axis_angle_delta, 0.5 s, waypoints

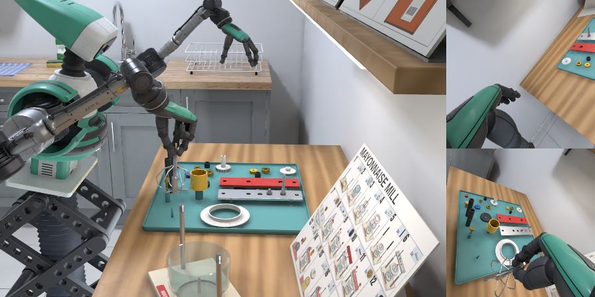R 405 -337 226, 0 2 -100, 66 75 1, 0, tips 15 38 124, 24 52 126, 7 54 125, -10 42 58, -22 42 52. L 529 395 293, 0 1 -100, -94 34 1, 96, tips 15 12 123, 21 -106 124, 4 -106 125, -13 -107 122, -28 -104 102. Base. Camera 575 -1439 640, -5 94 -35, 100 5 0

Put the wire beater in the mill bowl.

right position: 4.3 -14.3 7.4; rotation: -0.04 -0.13 -0.99 2.6; thumb: 0.1 0.6 -0.2; index: -0.1 -0.3 -0.1; middle: 0.0 -0.3 -0.1; ring: 0.0 0.0 0.0; little: 0.0 0.0 0.0
left position: 0.0 0.0 0.0
